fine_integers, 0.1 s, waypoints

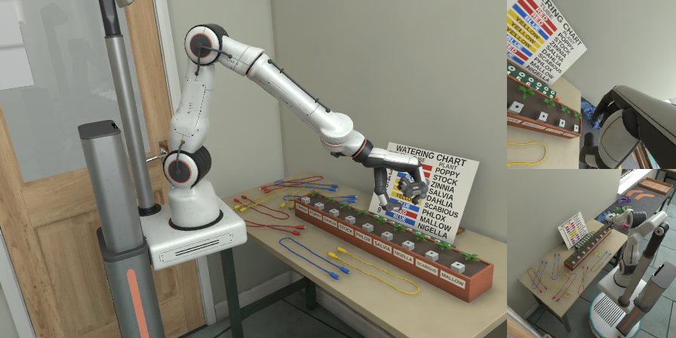R 552 -388 1039, 7 -38 -92, 96 -22 17, 15, tips 24 41 155, 24 92 157, 9 62 106, -14 57 94, -30 56 84. Base. Camera -225 -1194 1558, 36 87 -33, 91 -41 -10
55205,-38817,103937,21932,17010,-2506,1484,2423,4090,15464,2446,9232,15668,895,6176,10559,-1408,5702,9372,-3039,5582,8440,0,0,0

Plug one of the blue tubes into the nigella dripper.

55171,-39503,102458,21355,17527,-2136,1508,2388,4059,15455,2428,9157,15647,866,6182,10584,-1424,5692,9317,-3010,5581,8518,6,-20,-1
